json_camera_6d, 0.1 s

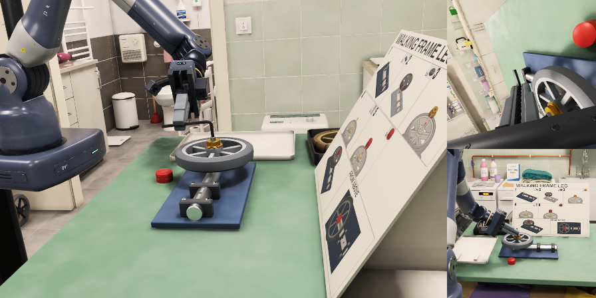R -82 -51 821, -5 73 -68, 10 69 72, 4. Base. Camera 1170, -7 -95 -30
{"arm": {"position": [-0.082, -0.051, 0.821], "rotation": [-0.994, 0.029, 0.107, 0.097, 0.685, 0.722], "gripper": 0.004}, "base": [0.000, 0.000, 0.000]}

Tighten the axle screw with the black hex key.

{"arm": {"position": [-0.083, -0.052, 0.828], "rotation": [-0.994, 0.026, 0.110, 0.099, 0.677, 0.730], "gripper": 0.000}, "base": [0.000, 0.000, 0.000]}
